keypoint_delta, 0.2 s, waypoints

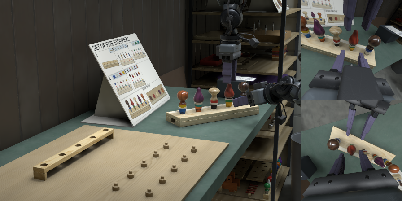R 272 306 1595, 0 100 0, -45 0 -89, 45. L 310 376 1547, -57 36 74, 79 0 61, 43. Base. Camera 439, 0 23 97, 100 1 0

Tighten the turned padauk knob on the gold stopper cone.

R500534500503499499502500499 L499500499500500500500501500 B500501500
